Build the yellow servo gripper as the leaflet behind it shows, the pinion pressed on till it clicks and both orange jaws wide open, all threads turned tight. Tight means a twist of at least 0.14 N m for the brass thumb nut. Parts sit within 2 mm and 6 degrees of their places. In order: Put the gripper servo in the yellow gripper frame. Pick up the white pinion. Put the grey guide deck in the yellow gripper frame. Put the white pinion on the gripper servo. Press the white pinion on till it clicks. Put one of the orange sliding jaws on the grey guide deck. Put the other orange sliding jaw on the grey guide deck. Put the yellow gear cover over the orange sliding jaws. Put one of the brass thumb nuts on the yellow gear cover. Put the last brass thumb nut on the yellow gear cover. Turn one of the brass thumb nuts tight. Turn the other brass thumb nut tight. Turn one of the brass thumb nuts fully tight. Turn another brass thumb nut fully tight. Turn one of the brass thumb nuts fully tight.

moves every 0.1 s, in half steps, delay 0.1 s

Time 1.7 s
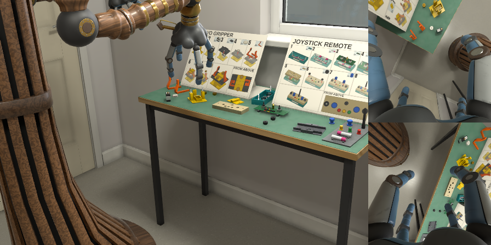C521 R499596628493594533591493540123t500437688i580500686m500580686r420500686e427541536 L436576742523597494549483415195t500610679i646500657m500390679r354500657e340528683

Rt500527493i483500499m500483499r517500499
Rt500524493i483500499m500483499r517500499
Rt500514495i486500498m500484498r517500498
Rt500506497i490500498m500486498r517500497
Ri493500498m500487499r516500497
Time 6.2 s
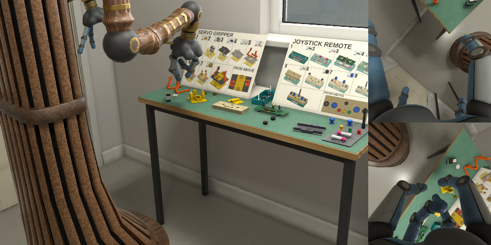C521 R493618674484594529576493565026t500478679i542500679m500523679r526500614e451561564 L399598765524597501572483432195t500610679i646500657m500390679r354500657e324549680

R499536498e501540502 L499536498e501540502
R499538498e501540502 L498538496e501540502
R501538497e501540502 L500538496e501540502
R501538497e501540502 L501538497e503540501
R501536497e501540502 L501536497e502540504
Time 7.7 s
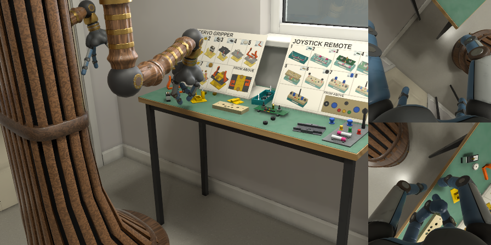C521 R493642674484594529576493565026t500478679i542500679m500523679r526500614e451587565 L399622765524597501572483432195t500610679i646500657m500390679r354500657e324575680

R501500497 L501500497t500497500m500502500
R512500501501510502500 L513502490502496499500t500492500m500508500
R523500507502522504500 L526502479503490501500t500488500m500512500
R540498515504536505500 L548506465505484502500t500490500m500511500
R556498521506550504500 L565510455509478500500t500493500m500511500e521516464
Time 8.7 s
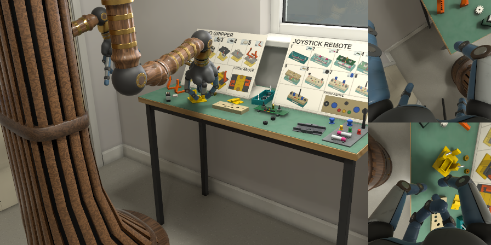C521 R513642683500591541600497508026t500478679i542500679m500523679r526500614e453588570 L423627750527594522587486453155t500590679i646500657m500416679r354500657e327579667

R565498528511560500500 L582514448501476487500t500492500m500512500e529512482
R566498529510560498500 L583512447495476489500t500492500m500512500e549520491
R564498530510562498500 L582512448489476496500t500492500m500512500e566524496
R562496529509562496500 L584512449480474505500t500492500m500512500e600528503
R562496529508560494500 L585512450473474512500t500492500m500512500e630528507
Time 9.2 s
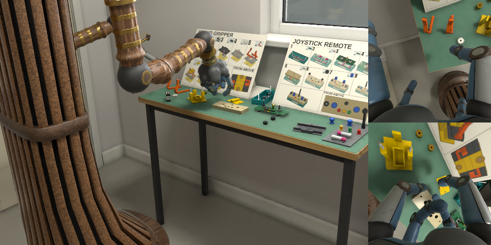C521 R533642691525588541587499450026t500478679i542500679m500523679r526500614e457587576 L446631736529591528594477477125t500578679i646500657m500433679r354500657e337583662

R556500527508552494500 L582512454471476518500t500491500m500512500e642522513
R547504522506544495500 L580510455471476522500t500489500m500513500e647512510
R531506515504530494500 L572512456473478523500t500488500m500513500
R511508506502514495500 L561516459477482521500t500488500m500513500
R502504499501504497500 L539514474485488516500t500487500m500513500
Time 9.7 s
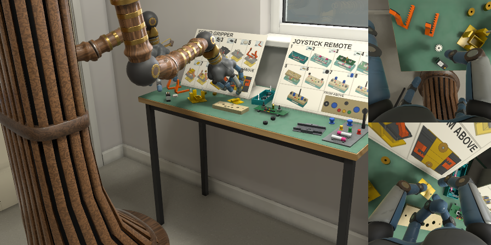C521 R548643698544584530556500417026t500478679i542500679m500523679r526500614e462586587 L468635722508599507600491505090t500562679i646500657m500452679r354500657e375587663

L518510487493496510500t500487500m500513500
R497498499 L505506496t500487500m500513500
L499502498500500500500t500487499m500506499
Lt500487499m500507499
Lt500487500
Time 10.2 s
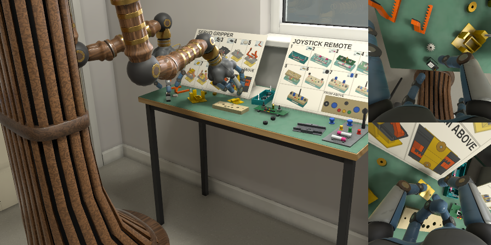C521 R548644698546584530555500416026t500478679i542500679m500523679r526500614e462586587 L473638718499600500599501511051t500541679i646500657m500470679r354500657e387586662

Lt500489500
Lt500496498i498500502m500509497r502500502
Lt500499500i499500500m500501500r501500500
Lt500497499i499500501m500503498r501500501
Lt500490497i496500504m500510495r504500504
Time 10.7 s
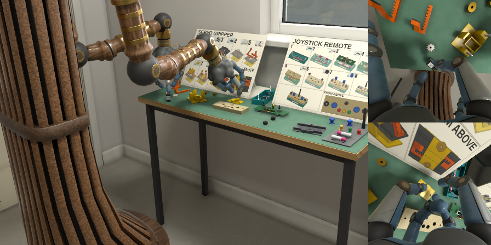C521 R548644698546584530555500416026t500478679i542500679m500523679r526500614e462586587 L473638718500600500599500511030t500528678i645500658m500478677r355500658e387586662

Lt500500501i501500499m500497501r499500499
Lt500502502
R498498501 L497498499
hold
hold
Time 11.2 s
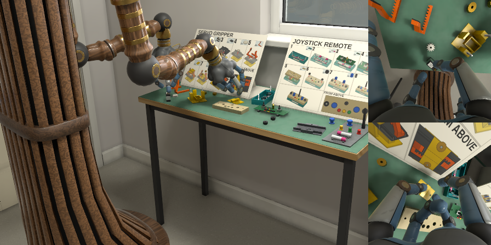C521 R548644698546584530555500416026t500478679i542500679m500523679r526500614e462585587 L473638718500600500599500511030t500526679i645500658m500476678r355500658e387586662

R497504499
R499512498
R499520498500502500500
R499526498
R497526499
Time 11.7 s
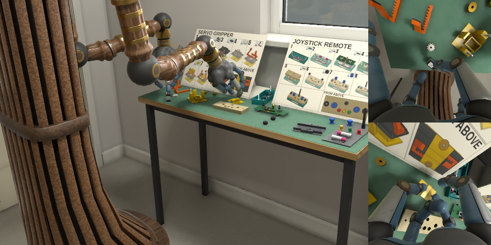C521 R548646698546584529554500416026t500478679i542500679m500523679r526500614e462585587 L473638718500600500599500511031t500526679i646500657m500475678r354500657e387586662

R497518499
R499512498
R499506498
hold
Rt500501500
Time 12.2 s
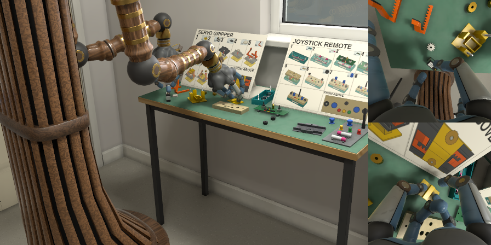C521 R548651698546584530554500416025t500478678i542500679m500522679r526500614e462585588 L473638718500600500599500511031t500526679i646500657m500475678r354500657e387586662

Rm499499500
Rt500502500m498499500
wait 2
R498498496
hold
Rt500498500m500501500
Rm501503501
Rm501504501
Rm501504501
hold
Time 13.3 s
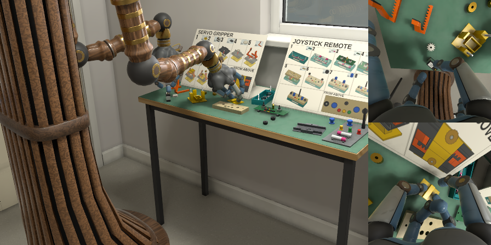C521 R548651698546584529554500416025t500478678i542500679m501523679r526500614e462585587 L473638718500600500599500511031t500526679i646500657m500475678r354500657e387586662

Rt500507501m499494500
Rm498493500
Rt500509500m497493500
Rt500509499m497493500
Rt500509498m498493499
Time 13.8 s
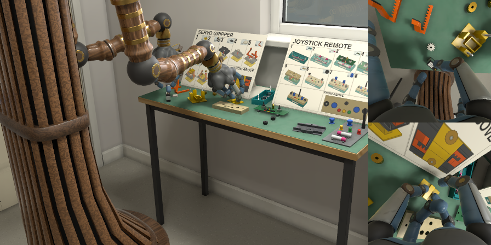C521 R548651698546584530554500416015t500484680i542500679m500519680r526500614e462585587 L473638718500600500599500511031t500526679i646500657m500475678r354500657e387586662

Rt500507497m499493499
Rt500505495m499491497
Rt500497498m500489495
Rt500493499m500491495
hold
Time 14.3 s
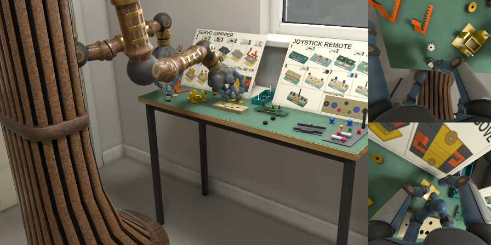C521 R548651698546584529554500416009t500486679i542500679m500515681r526500614e462585587 L473638718500600500599500511031t500526679i646500657m500475678r354500657e387586662

Rt500502500m500502499
Rt500507500m501506500
Rt500509500m501507501
Rt500511498m501507501
Rt500509497m500503501
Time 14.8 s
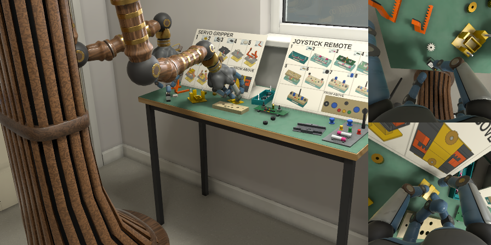C521 R548651698546584530554500416011t500486680i542500679m500517679r526500614e462585587 L473638719500600500599500511031t500526679i646500657m500475678r354500657e387586662

Rt500505497m499498501
Rt500496498m499493499
Rt500490500m498493499
Rt500490500m498492499
R494500501500498500500t500491501m497492498
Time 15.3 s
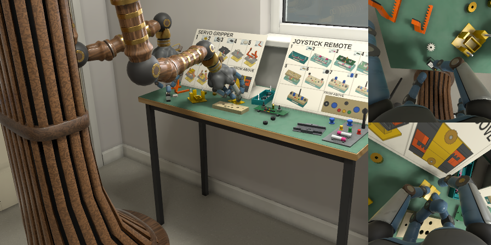C521 R548651697546584529554500416011t500487677i542500679m501518680r526500614e462585587 L473638718500600500599500511031t500526679i646500657m500475678r354500657e387586662

R489500500500494500500t500499501m497492497
R485500500500492500500t500504501m497495497
R488498499500494500500t500506501m497501499
R493500499t500510499m498507501
Rt500512497m499507501
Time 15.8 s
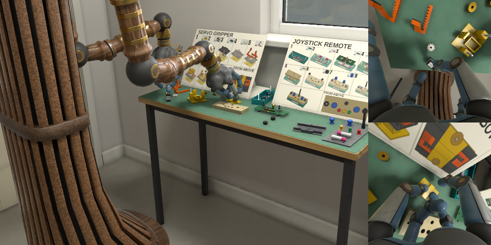C521 R546651698545584531558500418011t500482680i542500679m499512679r526500614e461586586 L473638718500600500599500511031t500526679i646500657m500475678r354500657e387586662

Rt500513495m501507501
R499498498t500509495m502503500
Rt500502496m502497499
hold
hold
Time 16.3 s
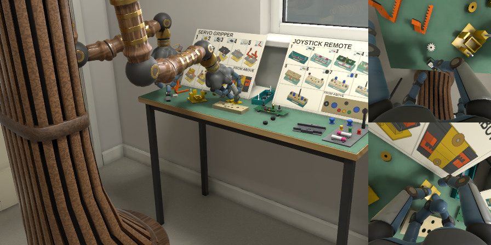C521 R545651698544584531558500419007t500494676i542500679m500521680r526500614e461586586 L473638719500600500599500511031t500526679i646500657m500475678r354500657e387586662

Rt500488506m499492498
Rt500482508
R498500501t500480509m498493499
Rt500493503m498495499
R493502499500496500500t500502500m499497499
